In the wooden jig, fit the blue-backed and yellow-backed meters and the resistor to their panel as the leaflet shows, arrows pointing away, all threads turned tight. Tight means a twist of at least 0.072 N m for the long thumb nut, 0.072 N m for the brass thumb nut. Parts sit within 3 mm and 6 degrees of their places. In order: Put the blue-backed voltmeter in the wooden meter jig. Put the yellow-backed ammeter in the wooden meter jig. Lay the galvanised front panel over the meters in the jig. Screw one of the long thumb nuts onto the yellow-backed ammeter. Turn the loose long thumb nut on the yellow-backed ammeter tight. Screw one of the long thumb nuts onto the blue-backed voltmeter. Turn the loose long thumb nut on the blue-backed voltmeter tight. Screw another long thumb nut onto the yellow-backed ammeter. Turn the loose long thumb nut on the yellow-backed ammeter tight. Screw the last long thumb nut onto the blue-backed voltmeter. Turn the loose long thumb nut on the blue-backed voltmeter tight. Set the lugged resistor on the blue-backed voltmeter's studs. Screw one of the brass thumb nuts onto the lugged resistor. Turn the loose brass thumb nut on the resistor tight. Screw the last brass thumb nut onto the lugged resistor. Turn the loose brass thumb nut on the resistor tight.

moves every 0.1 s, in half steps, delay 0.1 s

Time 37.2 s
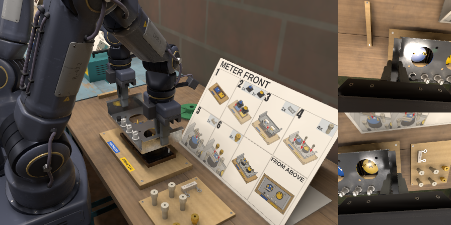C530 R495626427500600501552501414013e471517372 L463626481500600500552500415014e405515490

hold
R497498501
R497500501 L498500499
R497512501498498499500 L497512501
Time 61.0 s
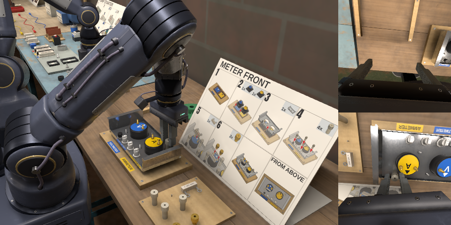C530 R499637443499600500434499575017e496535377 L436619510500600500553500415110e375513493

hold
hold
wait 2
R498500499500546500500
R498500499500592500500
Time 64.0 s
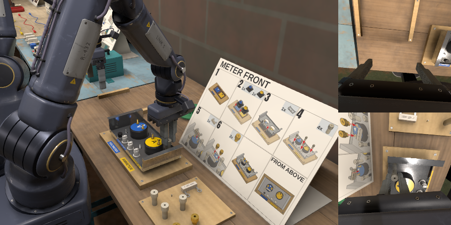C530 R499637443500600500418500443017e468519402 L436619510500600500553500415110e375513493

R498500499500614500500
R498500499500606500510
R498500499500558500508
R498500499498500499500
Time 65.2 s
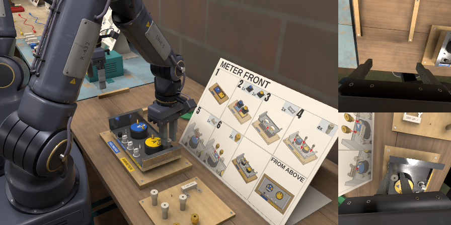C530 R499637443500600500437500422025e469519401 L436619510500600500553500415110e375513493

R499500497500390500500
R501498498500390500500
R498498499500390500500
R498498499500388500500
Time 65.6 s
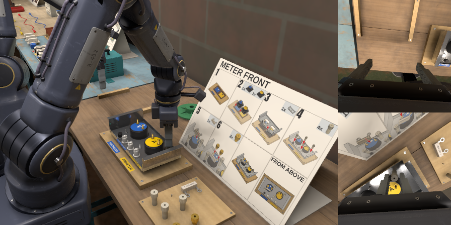C530 R499637443500600500513500401025e475520395 L436619510500600500553500415110e375513493

R499500497498390499500
R498500499498388499500
R498500499499390502500
R498498499499386502500
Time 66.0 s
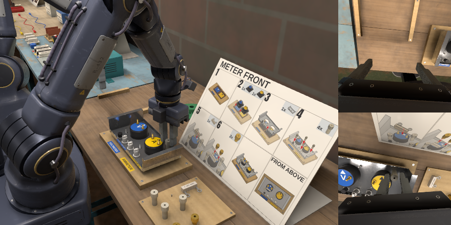C530 R499637443501600500580499439025e480522391 L436619510500600500553500415110e375513493

R500498500500388500500
R498500499500388500500
R499500497500388500500
R499500497500386500500
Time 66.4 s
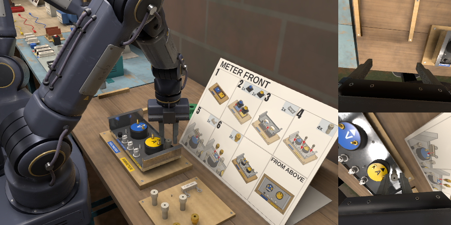C530 R499637443500600500599500515025e485525387 L436619510500600500553500415110e375513493

R498498499500386500500
R498498499500386500500
R500498500500386500500
R500500500500388500500e525522481
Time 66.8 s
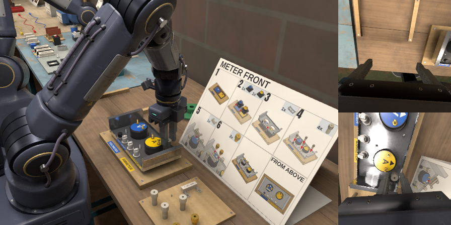C530 R499637443500600500557500582025e489528383 L436619510500600500553500415110e375513493

R498500499500388500500
R498500499500388500500
R498498499500386500500
R498498499500394500475
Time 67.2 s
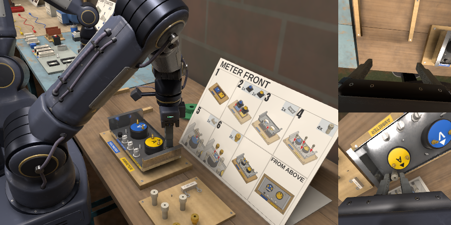C530 R499637443500600500481500598025e493532380 L436619510500600500553500415110e375513493

R498500499500428500500
R498500499500466500500
hold
hold
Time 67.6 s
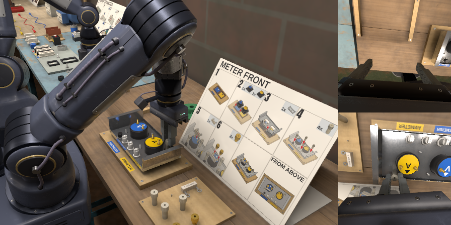C530 R499637443500600500434500575017e496535378 L436619510500600500553500415110e375513493

hold
hold
hold
R498500499500546500500
R498500499501592498500
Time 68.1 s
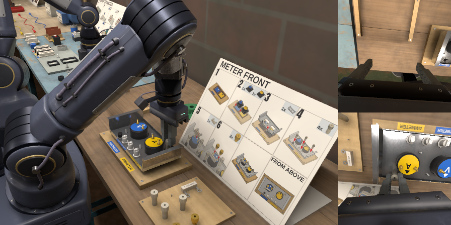C530 R499637443500600500435500576016e496535378 L436619510500600500553500415110e375513493

R498500499501614498500
R498500499500614500500
R498500499500614500500
R498500499501616498500e484486516
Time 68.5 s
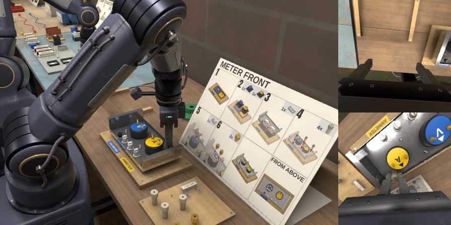C530 R499637443500600500509500600016e492531381 L436619510500600500553500415110e375513493

R497500501501616498500
R499500502500614500500
R499500502500614500500
R500500500501616498500
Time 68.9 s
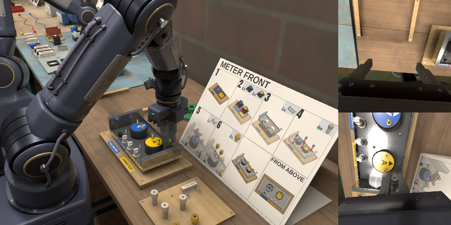C530 R499637443500600500579500562016e488528384 L436619510500600500553500415110e375513493

R498500499501616498500
R500500500501616498500
R500500500501616498500
R500500500501616498500
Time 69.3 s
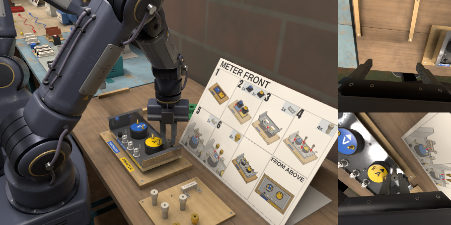C530 R499637443500600500599500484016e484525388 L436619510500600500553500415110e375513493

R500500500501616498500
R500500500501616498500
R498500499501616498500
R498500499500616500500
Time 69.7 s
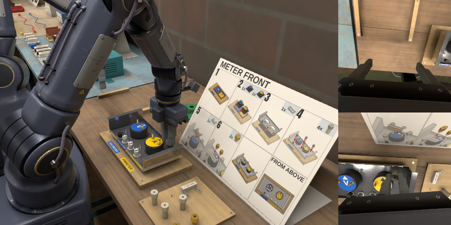C530 R499637443500600500555500417016e479522392 L436619510500600500553500415110e375513493

R499500497500616500500
R499500497500616500500
R499500497498618499500
R498500499498614499500
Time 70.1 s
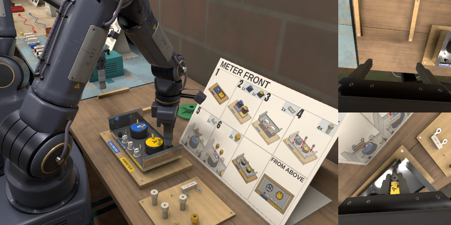C530 R499637443500600500466500406016e472520399 L436619510500600500553500415110e375513493

R498500499500614500500
R498500499500614500500
R498500499500616500500e475498526
R498500499500612500500
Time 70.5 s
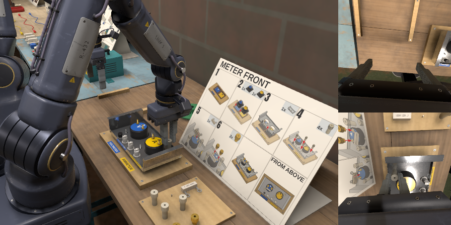C530 R499637443500600500412500452016e468519403 L436619510500600500553500415110e375513493

R497500498500614500500
R497500498500606500510
R497500498500560500508
R498500499500498500500
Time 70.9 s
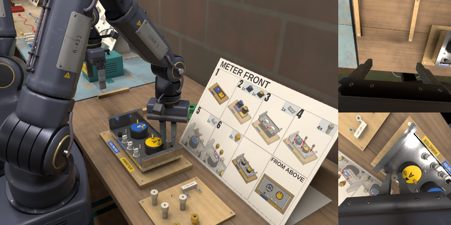C530 R499637443500600500403500526016e462518409 L436619510500600500553500415110e375513493

R499500497500442500500
R501498498500406500500
R501498498500392500500
R498498499500390500500
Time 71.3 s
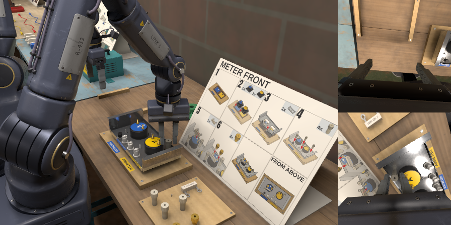C530 R499637443500600500402500481024e464518407 L436619510500600500553500415110e375513493

R498498499500388500500
R498500499500386500500
R501500498500386500500
R499498497500388500500e533508469
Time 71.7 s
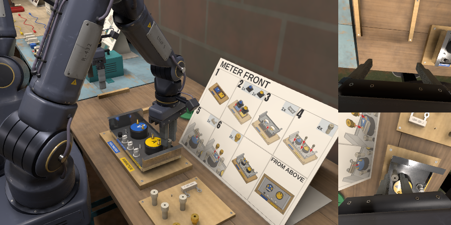C530 R499637443500600500446500416024e470519401 L436619510500600500553500415110e375513493

R499498497500390500500
R498500499500388500500
R498500499500388500500
R498498499500388500500
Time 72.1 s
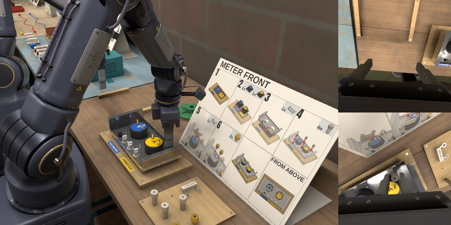C530 R499637443501600500523500403024e476521395 L436619510500600500553500415110e375513493

R498498499500388500500
R498498499500386500500
R498500499498390499500
R499500497498386499500
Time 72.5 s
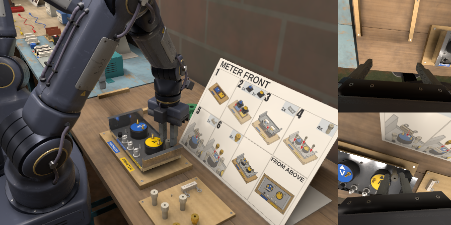C530 R499637443500600501586500448024e480523391 L436619510500600500553500415110e375513493

R498500499499388502500
R500498500499388502500
R498498499500388500500
R498500499500388500500
